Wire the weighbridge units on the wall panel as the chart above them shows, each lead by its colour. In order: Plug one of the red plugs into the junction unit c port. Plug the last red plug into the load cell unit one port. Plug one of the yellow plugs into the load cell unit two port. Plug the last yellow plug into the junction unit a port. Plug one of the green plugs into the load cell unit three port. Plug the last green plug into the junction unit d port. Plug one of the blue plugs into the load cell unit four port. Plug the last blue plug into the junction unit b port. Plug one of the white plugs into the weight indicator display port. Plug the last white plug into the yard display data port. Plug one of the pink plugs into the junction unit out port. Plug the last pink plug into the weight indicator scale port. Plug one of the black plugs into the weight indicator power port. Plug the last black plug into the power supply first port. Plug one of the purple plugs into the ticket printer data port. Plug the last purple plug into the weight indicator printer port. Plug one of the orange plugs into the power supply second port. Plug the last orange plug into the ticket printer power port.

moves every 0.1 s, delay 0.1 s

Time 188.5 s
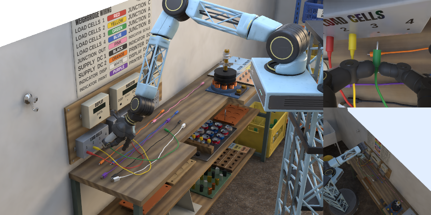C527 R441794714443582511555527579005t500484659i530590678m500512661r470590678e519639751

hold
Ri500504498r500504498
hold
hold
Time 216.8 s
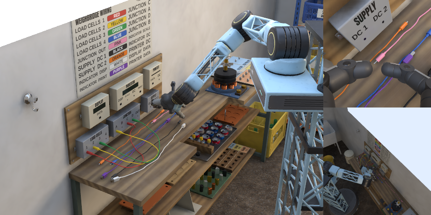C527 R504787803463563569593532521012t500481658i530623658m500516660r470623658e607678809

R521509527492517492500
R521509527491518492500e504503500
R521509527491517492500e504503500
R521509527491517492500e504503500
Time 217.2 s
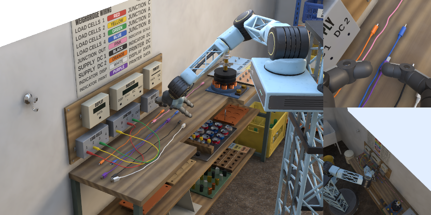C527 R513791814487573567597522495012t500481658i530623658m500516660r470623658e609678809

R522509528492517492500e501505499
R522510528492517492500
R521512528492517492500
R517514527492515493500
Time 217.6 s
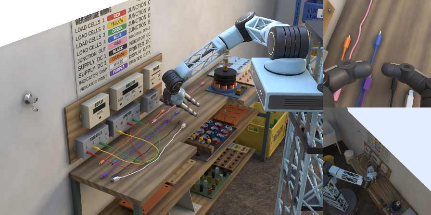C527 R522796825510581558595510470012t500481658i530623658m500516660r470623658e610680809

R508520524494512494500
R500524520496507496500
R494524514e487520494
R493519509500501500500
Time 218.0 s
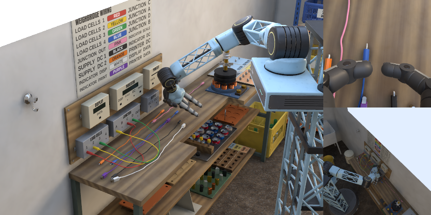C527 R526803835526584547588499453012t500481658i530623658m500516660r470623658e606685807

R496511504
hold
hold
R500499499
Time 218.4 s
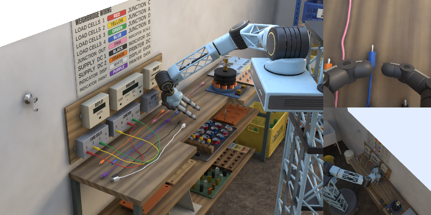C527 R524809838527584547588498452012t500481658i530623658m500516660r470623658e603689806

hold
hold
R497505502499500498500
R495511504498500495500
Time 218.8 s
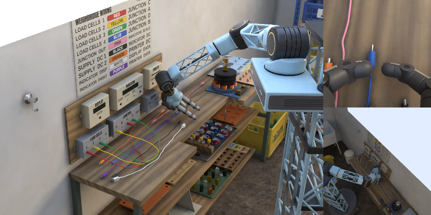C527 R524808838527584547588498453012t500481658i530623658m500516660r470623658e603689806

R494514504498500495500
R496513503498500496500
R499511501
R500509500
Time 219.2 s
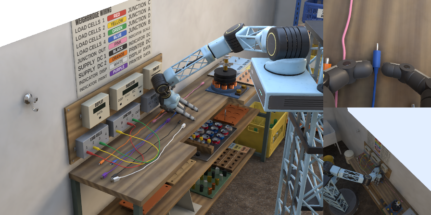C527 R523814839532584544588491453012t500481658i530623658m500516660r470623658e597692803

R500506500
hold
Rr500502498
Rt500499502
Rr500503498
